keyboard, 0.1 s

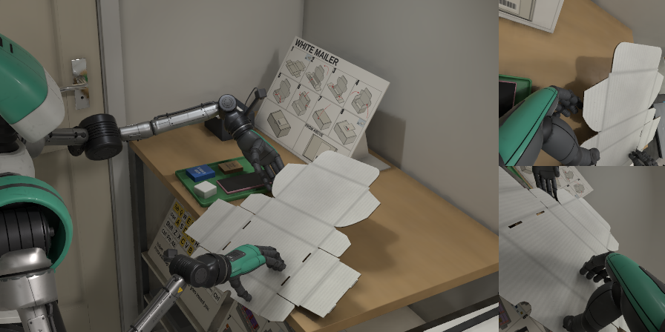R 42 999 1316, 47 85 25, 56 -50 66, 72, tips 15 3 124, 21 90 125, 4 90 125, -12 91 122, -28 92 108. L 70 916 1627, 11 29 -95, -74 -62 -27, 68, tips 15 -5 124, 21 -89 125, 4 -88 125, -13 -89 121, -28 -91 109. Base. Camera 1834, 1 48 88, 100 -2 0

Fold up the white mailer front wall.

R> d2 f2 k1 j1 x1 L> d2 s2
